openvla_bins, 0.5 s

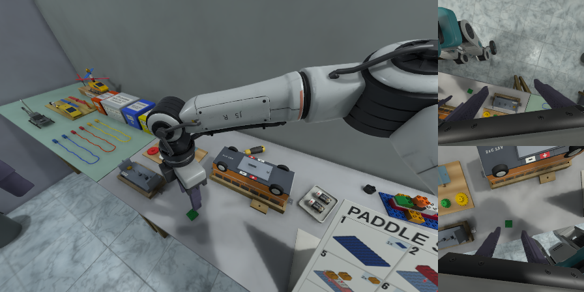R -82 145 432, 1 74 68, 61 53 -59, 58. L -410 65 263, 0 73 68, -99 -8 8, 128. Base. Head 6 43. Camera 532, 0 -73 -68

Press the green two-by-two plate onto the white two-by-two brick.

120 176 172 128 109 110 116 128 128 128 128 128 128 255 128 128 128 128 128
